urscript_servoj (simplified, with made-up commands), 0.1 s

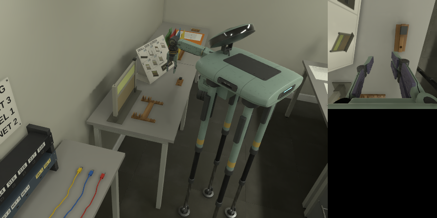R joints 65 101 -84 87 -79 97 79, 748 -192 129, 0 0 -100, -83 -56 0, 46. Torso joints 618. Base. Camera -634 1243 1188, 57 -57 -59, -67 -74 8
servoj([1.1324, 1.7608, -1.4646, 1.5243, -1.3791, 1.6843, 1.3858])
rq_move(157)
set_torso([0.618])
set_base([0.000, 0.000, 0.0000])

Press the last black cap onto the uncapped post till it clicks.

servoj([1.2007, 1.7072, -1.4913, 1.5099, -1.4362, 1.6599, 1.2939])
set_torso([0.619])
set_base([0.000, 0.000, 0.0001])
